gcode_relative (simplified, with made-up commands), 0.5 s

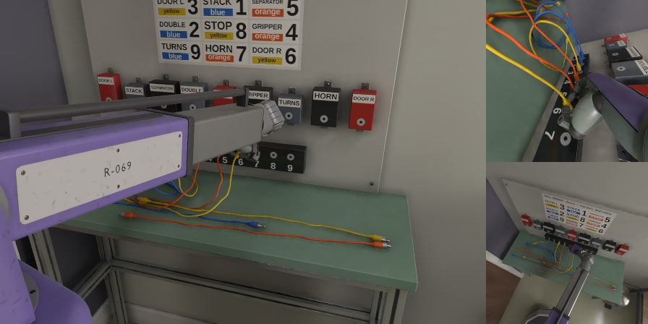R 842 174 895, 57 15 -81, -19 98 5, 0, tips 18 36 104, 19 60 104, 7 32 70, -8 29 64, -17 31 56. Base. Camera -33 -403 1367, 76 49 -42, 54 -84 -1

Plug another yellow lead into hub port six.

G91 G1 X5.9 Y1.5 Z-0.6 A0.0 B0.0 C0.0 S0.5
M100 (thumb) 0.5 2.2 -2.5
M100 (index) 0.8 -2.5 -1.6
